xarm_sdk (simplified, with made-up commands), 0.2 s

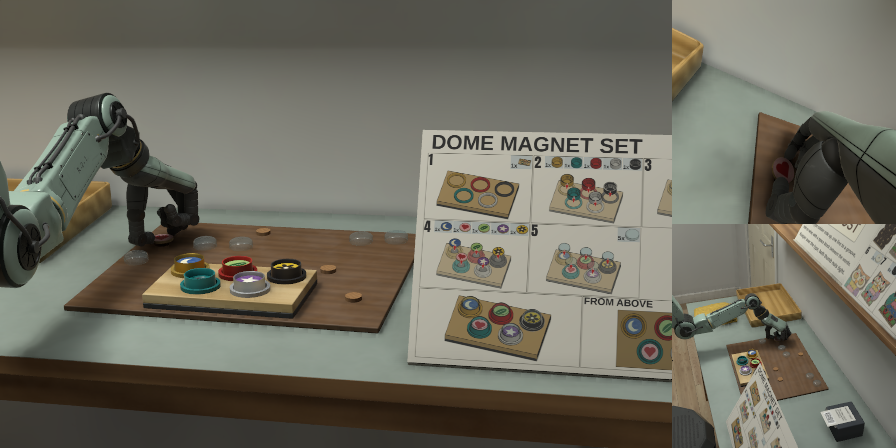R 685 5 14, 0 0 -100, 92 -40 0, 18, tips 22 29 128, 23 80 130, 8 52 89, -13 49 79. Base. Camera -882 -771 622, 90 28 -32, 28 -96 -3
arm.set_servo_cartesian([685.4, 4.8, 14.4, -179.8, 0.0, 66.4])
arm.set_gripper_position(134)
arm.move_thumb(22.2, 29.0, 128.3)
arm.move_index(23.0, 80.1, 130.0)
arm.move_middle(8.2, 52.5, 88.8)
arm.move_ring(-13.2, 48.9, 78.8)
base.move(0.0, 0.0, 0.0)

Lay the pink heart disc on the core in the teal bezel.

arm.set_servo_cartesian([685.4, 4.8, 14.9, -179.8, 0.0, 66.4])
arm.set_gripper_position(18)
arm.move_thumb(22.2, 33.4, 127.4)
arm.move_index(24.1, 74.2, 128.1)
arm.move_middle(8.2, 51.9, 84.8)
arm.move_ring(-13.2, 48.9, 74.8)
